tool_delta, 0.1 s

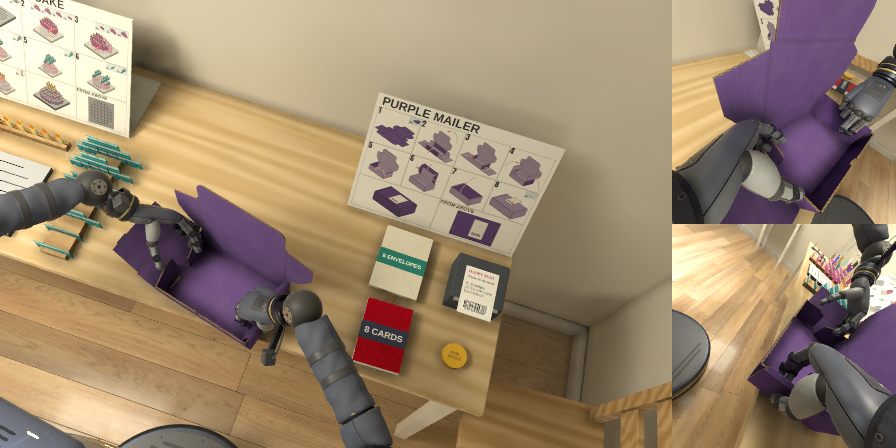R -64 1224 356, 5 100 -2, -90 5 43, 20, tips 15 28 124, 23 63 124, 6 63 124, -10 42 58, -22 41 52. L -244 1181 495, 30 69 -66, -80 -19 -56, 74, tips 15 -5 126, 21 -92 127, 7 -95 125, -13 -91 121, -27 -94 107. Base. Camera 1265, 8 89 44, 100 -9 0

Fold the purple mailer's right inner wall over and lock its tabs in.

R499500500500500500496t501502499i499498499m500500500r500500501l500500500 L498498504499500500496t500497500i500502500m497500500r500499500l500500500 B500500500
